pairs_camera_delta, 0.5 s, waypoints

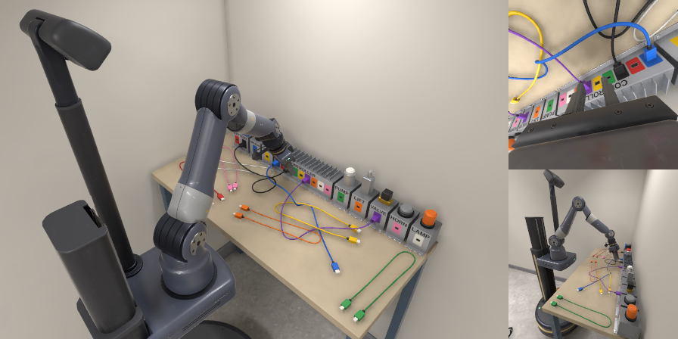R 134 -1 1399, 40 60 69, -46 -52 72, 32. Base. Camera 939, -3 -80 -60

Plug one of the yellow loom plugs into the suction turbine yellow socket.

position x=+108 y=+101 z=-130 rotation rx=+0.9 ry=+24.2 rz=+18.2 | base forward=+0 left=+0 turn_left=+0.0
